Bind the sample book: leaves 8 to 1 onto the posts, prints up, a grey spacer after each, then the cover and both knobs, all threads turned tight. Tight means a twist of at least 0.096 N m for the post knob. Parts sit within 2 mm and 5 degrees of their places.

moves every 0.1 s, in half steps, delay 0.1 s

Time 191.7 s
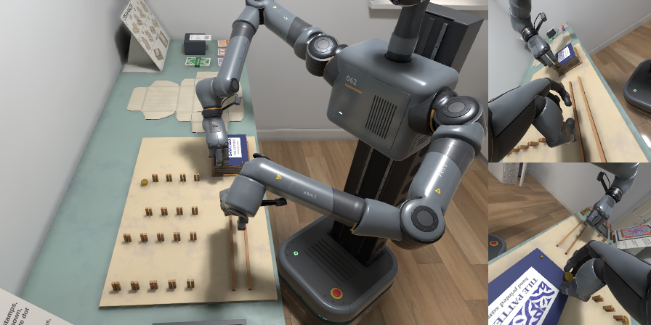C541 R486690466500600500519500402020t517529623i525565625m506565624r487541558e514598557 L501688402501600500527500404012t517474607i526433609m506456574r487460567e591644362

R502498500500488500500t500498500i500502500m500502500r500499505
R500496500502464502500r500499506
R498498500502428502500t500498501m500501501r500500505e460514463
R498498498500402500500r500500504
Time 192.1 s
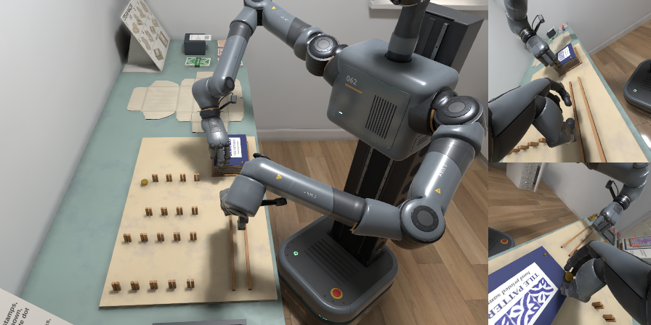C541 R486689466499600501547501412024t516527623i525567625m506567624r487540564e510599553 L501688402501600500527500404012t517474607i526433609m506456574r487460567e591644362

R498498498500394498500
R500500498502392498500e445526428
R500500498502392498500
R498498498502392500500
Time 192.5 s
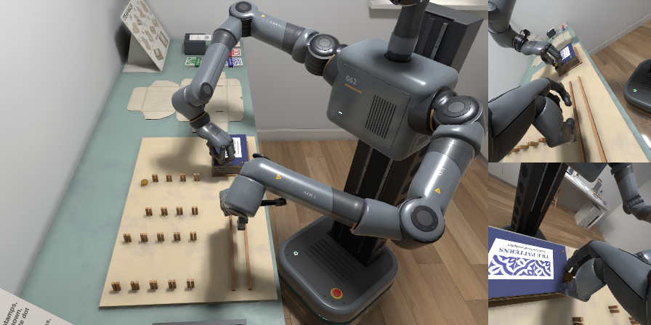C541 R486689465500600501596500473025t516526624i525567625m506567625r487540566e499605538 L501688402501600500527500404012t517474607i526433609m506456574r487460567e591644362

R498500498500392500500e467518430
R498500498502392500500
R500498498502392500500
R500498498502392502500e485508453
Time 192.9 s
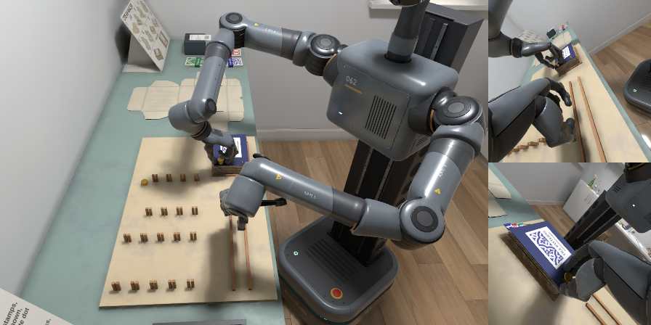C541 R485689465501600500580499560025t516526624i525567625m506567625r487540566e493609525 L501688402501600500527500404012t517474607i526433609m506456574r487460567e591644362

R500500498502392502500
R500502500502392502500e494502475
R500502500502392502500
R502500498500408502500t500506500i500495500m500494500
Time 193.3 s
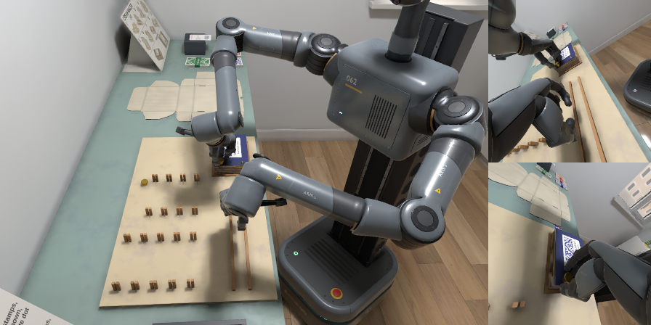C541 R485689465500600501513499599024t516526624i525567625m506567625r487540566e491609520 L501688402501600500527500404012t517474607i526433609m506456574r487460567e591644362

R502500498500444500500
R502500500502478500500t500506500i500495500m500495500
R500500500502502502500t501504499m500498499
R500500500500532502500t501508498i500497499m500497498r500500498e499494492
